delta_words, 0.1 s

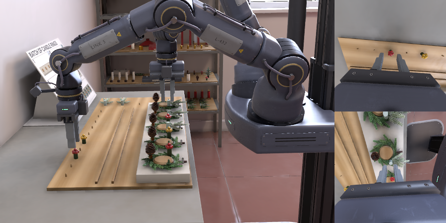R -6 348 1320, 0 100 0, 100 0 -2, 19. L -267 396 1060, 0 100 0, 0 0 100, 37. Base. Camera 459, -1 29 96, 100 2 0

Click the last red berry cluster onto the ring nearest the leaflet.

R right 0 L down 1 tipaway 0 B500500500
